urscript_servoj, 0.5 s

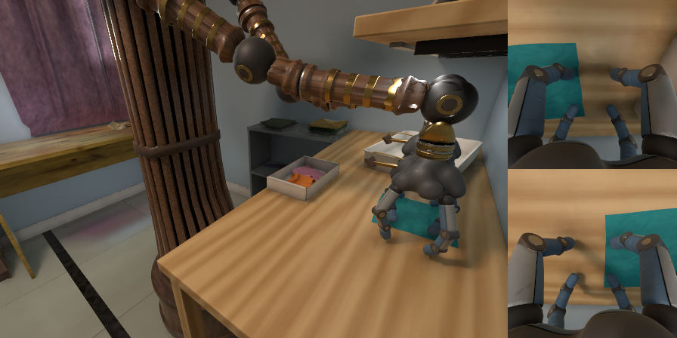R joints -35 50 45 41 -35 -83 -40, 796 12 826, -1 -3 -100, 68 73 -3, 94, tips 0 -57 179, 57 0 179, 0 57 179, -56 0 179. L joints -20 36 34 63 -21 -94 -53, 780 237 826, 0 3 -100, -74 67 2, 94, tips 0 57 179, 57 0 179, 0 -57 179, -56 0 179. Torso joints 483. Base. Camera 825 -540 1178, -62 68 -40, 75 66 -4
servoj([-0.6171, 0.8778, 0.7833, 0.7188, -0.6099, -1.4531, -0.6926]) # right
rq_move(133) # right
set_thumb([0.000, -0.057, 0.179]) # right
set_index([0.057, 0.000, 0.179]) # right
set_middle([0.000, 0.057, 0.179]) # right
set_ring([-0.056, 0.000, 0.179]) # right
servoj([-0.3430, 0.6344, 0.5978, 1.1040, -0.3727, -1.6320, -0.9276]) # left
rq_move(133) # left
set_thumb([0.000, 0.057, 0.179]) # left
set_index([0.057, 0.000, 0.179]) # left
set_middle([0.000, -0.057, 0.179]) # left
set_ring([-0.056, 0.000, 0.179]) # left
set_torso([0.483])
set_base([0.000, 0.000, 0.0000])

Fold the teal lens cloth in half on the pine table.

servoj([-0.5987, 0.8854, 0.7738, 0.6815, -0.6102, -1.4334, -0.7108]) # right
set_thumb([0.000, -0.056, 0.179]) # right
set_ring([-0.056, 0.000, 0.178]) # right
servoj([-0.3451, 0.6270, 0.6014, 1.1045, -0.3735, -1.6261, -0.9056]) # left
set_middle([0.000, -0.056, 0.179]) # left
set_ring([-0.057, 0.000, 0.179]) # left
set_base([0.000, 0.000, -0.0002])
